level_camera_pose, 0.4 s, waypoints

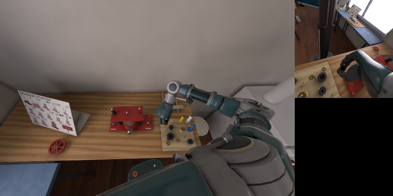R 115 619 245, 18 97 -18, -72 0 -69, 13, tips 16 35 124, 24 63 125, 6 61 126, -10 43 56, -22 42 51. Base. Camera 839, 0 83 56, 100 0 0
R529655311518597482428500431013t500500500i500500500m500500500r500500500l500500500 B500500500

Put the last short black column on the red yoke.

R509635319506597475403500477001t501521492i498489496m500488495l501499500
